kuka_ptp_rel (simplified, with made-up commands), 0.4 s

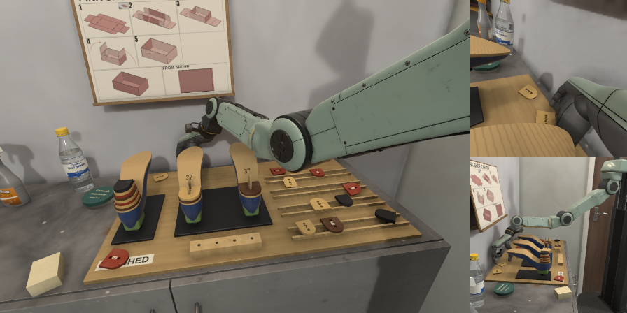R joints -1 51 44 22 -61 -12, 862 114 39, -6 25 -97, 97 23 0, 44, tips 18 13 146, 19 100 146, 8 52 89, -14 49 80. Torso joints 582. Base. Camera 144 282 423, 80 -41 -43, -47 -88 -5

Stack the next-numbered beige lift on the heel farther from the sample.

PTP_REL {A1 0.05, A2 0.40, A3 -3.26, A4 0.65, A5 2.60, A6 -1.29}
GRIP(40.2)
SET_thumb({thumb_x 2.0, thumb_y 2.6, thumb_z -4.8})
SET_index({index_x 1.0, index_y -4.5, index_z -7.0})
